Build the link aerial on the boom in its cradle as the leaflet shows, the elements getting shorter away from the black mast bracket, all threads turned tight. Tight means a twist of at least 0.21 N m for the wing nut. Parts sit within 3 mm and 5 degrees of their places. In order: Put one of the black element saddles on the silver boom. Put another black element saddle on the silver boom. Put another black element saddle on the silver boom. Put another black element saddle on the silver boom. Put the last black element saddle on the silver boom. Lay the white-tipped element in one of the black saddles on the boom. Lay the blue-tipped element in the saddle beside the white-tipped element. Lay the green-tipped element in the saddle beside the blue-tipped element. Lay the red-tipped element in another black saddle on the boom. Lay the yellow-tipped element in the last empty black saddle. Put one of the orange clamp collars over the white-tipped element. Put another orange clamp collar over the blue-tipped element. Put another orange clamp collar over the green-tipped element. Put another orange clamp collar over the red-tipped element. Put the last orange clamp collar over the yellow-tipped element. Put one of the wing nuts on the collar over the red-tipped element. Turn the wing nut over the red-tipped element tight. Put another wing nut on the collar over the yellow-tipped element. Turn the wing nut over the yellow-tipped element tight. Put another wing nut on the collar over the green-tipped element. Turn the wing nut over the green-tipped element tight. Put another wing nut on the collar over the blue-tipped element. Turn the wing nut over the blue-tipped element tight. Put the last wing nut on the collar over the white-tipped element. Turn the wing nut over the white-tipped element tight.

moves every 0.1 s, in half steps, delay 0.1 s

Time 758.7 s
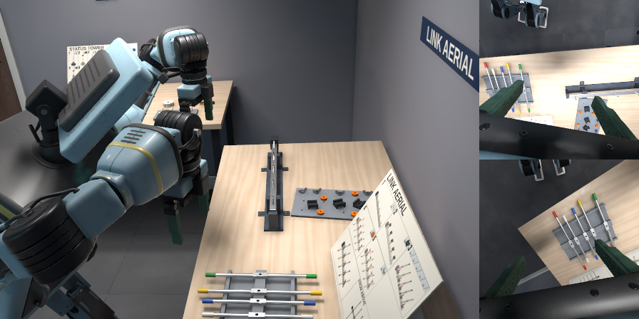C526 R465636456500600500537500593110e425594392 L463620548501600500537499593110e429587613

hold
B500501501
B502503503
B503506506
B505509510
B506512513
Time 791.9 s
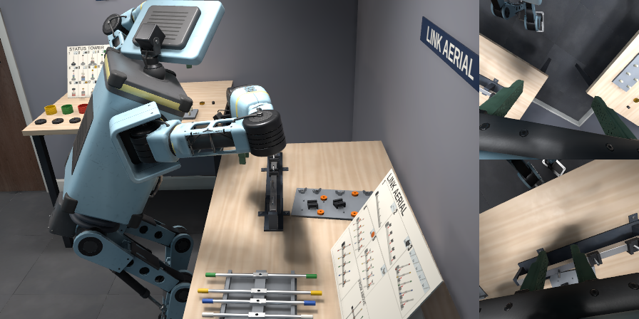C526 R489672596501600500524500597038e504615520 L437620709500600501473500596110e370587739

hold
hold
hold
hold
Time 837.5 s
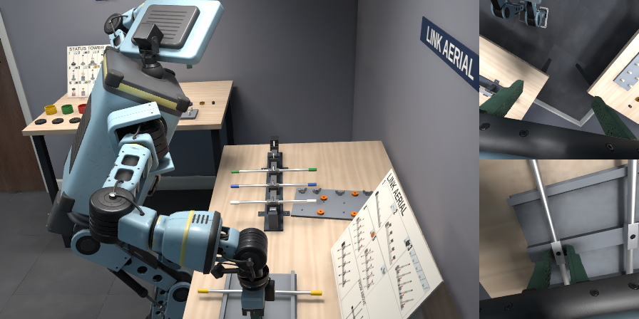C526 R496705453500600500510500599025e422632466 L438620709500600501473499596110e371587740

R498500499500500500475
hold
R500500500
hold
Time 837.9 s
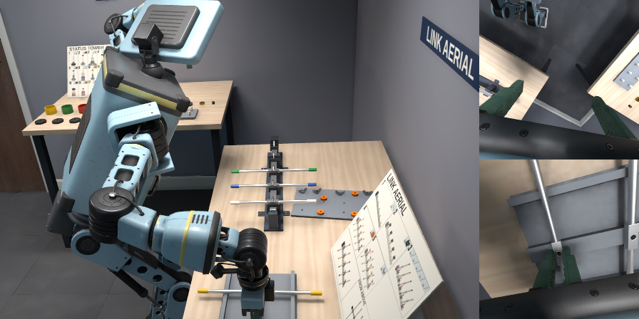C526 R496705453500600500510500599013e422632466 L438620709500600501473499596110e371587740

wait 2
R504474530
R509450564
R510448594e496496500
R512460613502498501500e510504499
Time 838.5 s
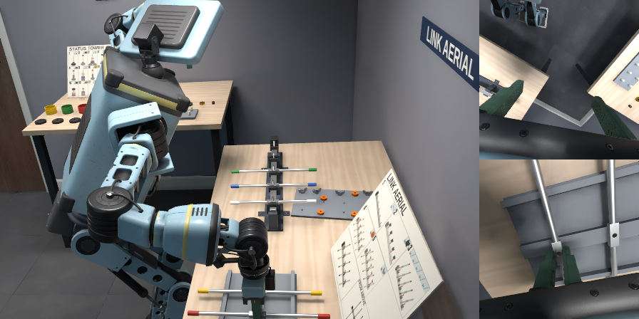C526 R497698462501600499510501599013e421631466 L438620709500600501473499596110e371587740

R516466622e524502497
R516468625e536498497
R515468624e551494498
R515468624e563494502
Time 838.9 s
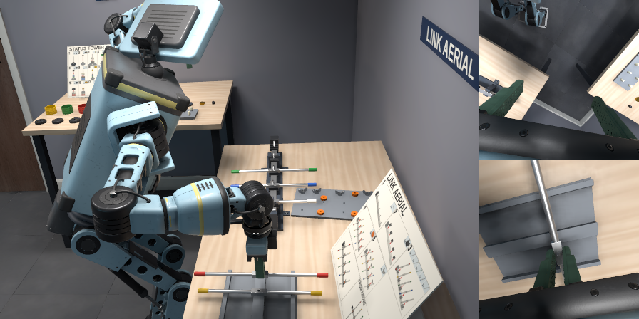C526 R500691488501600499510501600013e428631465 L438620709500600501473499596110e371587740

R515468624e575492504
R515466624e586490510
R515468624
R515468624502498501500
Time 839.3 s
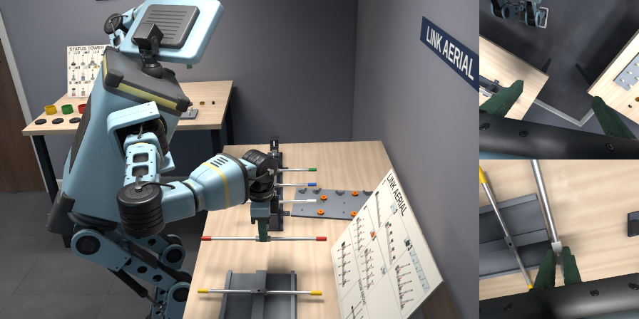C526 R503684515501600499510501600013e446629467 L438620709500600501473499596110e371587739

R515468624
R515468624
R516468622e615472560
R514466621e612468574
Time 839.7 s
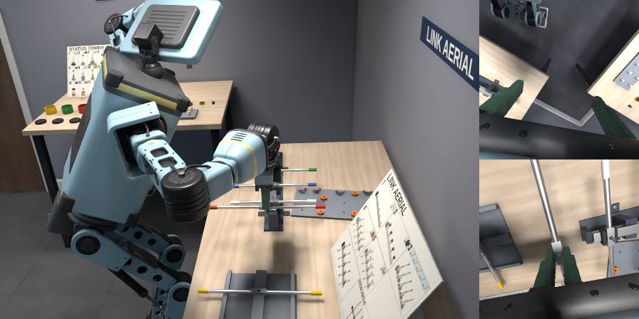C526 R507677542500600499509500600013e471624478 L438620709500600501473499596110e371587740

R513466623500500500500e603468583
R513468623e597472594
R516466622e586470601
R516470622e574468606
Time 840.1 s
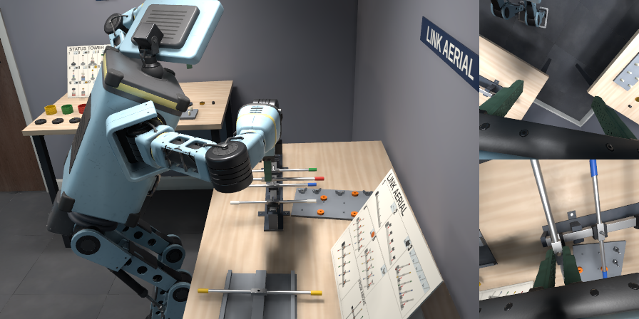C526 R510669569500600499509501600013e493618498 L438620709500600501473499596110e371587740

R515474624e564470609
R515480624e554476618
R515496624
R515516624
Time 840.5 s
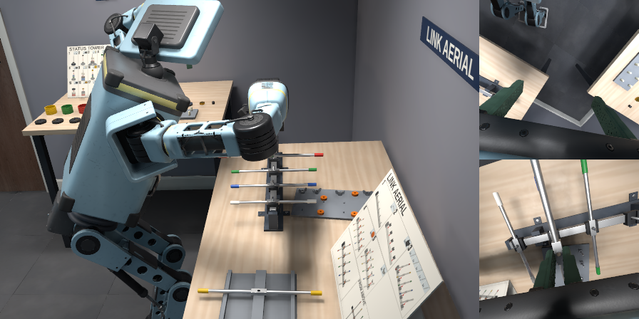C526 R513664596500600499509501600013e506613524 L438620709500600501473499596110e371587739

R516532622501498498500
R515538620e517514616
R515540620e508518616
R518540619e499520620
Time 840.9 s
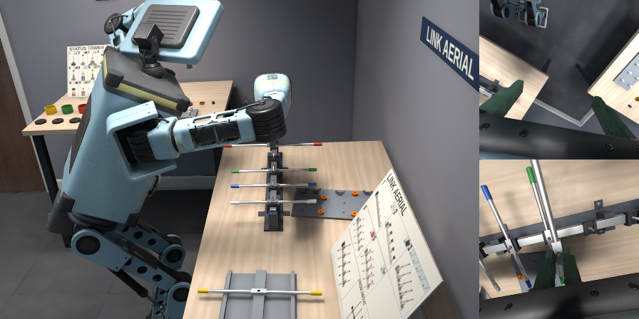C526 R516671623500600499508501600013e510616551 L438620709500600501473499596110e371587740

R518542619e489524621
R517540616e479528618
R515536603e472526610
R512530584
